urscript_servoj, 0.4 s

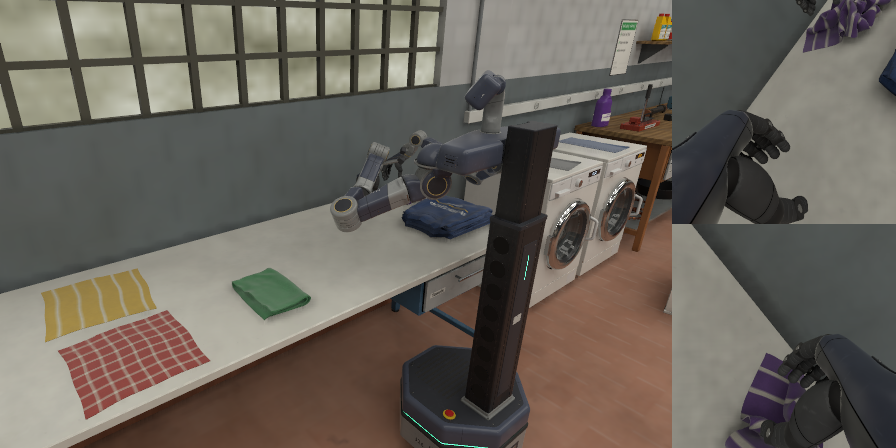R joints 30 67 -53 68 50 -74 2, 658 -185 934, 0 0 -100, 94 34 0, 52, tips 15 14 124, 21 80 125, 4 80 125, -13 81 121, -27 83 109. L joints 56 72 -68 121 64 -87 31, 436 154 983, 0 0 -100, -91 42 0, 52, tips 15 -13 125, 21 -80 125, 4 -81 125, -12 -81 122, -27 -83 109. Torso joints 531. Base. Camera -842 1335 1611, 72 -57 -40, -62 -79 0
servoj([0.5208, 1.1616, -0.9192, 1.1890, 0.8741, -1.2995, 0.0423]) # right
rq_move(117) # right
set_thumb([0.015, 0.014, 0.124]) # right
set_index([0.021, 0.080, 0.125]) # right
set_middle([0.004, 0.080, 0.125]) # right
set_ring([-0.013, 0.081, 0.121]) # right
set_little([-0.027, 0.083, 0.109]) # right
servoj([0.9775, 1.2482, -1.1877, 2.1182, 1.1123, -1.5099, 0.5389]) # left
rq_move(117) # left
set_thumb([0.015, -0.013, 0.125]) # left
set_index([0.021, -0.080, 0.125]) # left
set_middle([0.004, -0.081, 0.125]) # left
set_ring([-0.012, -0.081, 0.122]) # left
set_little([-0.027, -0.083, 0.109]) # left
set_torso([0.531])
set_base([0.000, 0.000, 0.0000])

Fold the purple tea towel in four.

servoj([0.4816, 1.1623, -0.9167, 1.1057, 0.8715, -1.2459, 0.0086]) # right
rq_move(122) # right
set_thumb([0.015, 0.015, 0.124]) # right
set_ring([-0.013, 0.080, 0.121]) # right
set_little([-0.027, 0.082, 0.109]) # right
servoj([0.9782, 1.2460, -1.1904, 2.1168, 1.1100, -1.5078, 0.5367]) # left
rq_move(116) # left
set_middle([0.004, -0.080, 0.125]) # left
set_ring([-0.013, -0.082, 0.122]) # left
set_little([-0.027, -0.084, 0.109]) # left
set_base([0.000, 0.000, 0.0001])
